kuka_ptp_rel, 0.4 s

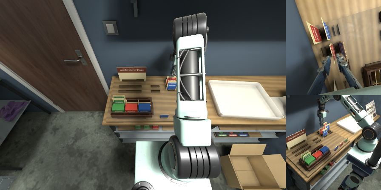R joints -1 55 -18 72 18 56 70, 634 -103 964, 0 0 -100, -100 0 0, 24. Torso joints 456. Base. Head 0 55. Camera -8 135 1581, 57 0 -82, 0 -100 0

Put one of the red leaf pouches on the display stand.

PTP_REL {A1 0.52, A2 0.61, A3 0.06, A4 -0.78, A5 0.06, A6 0.16, A7 -0.32}
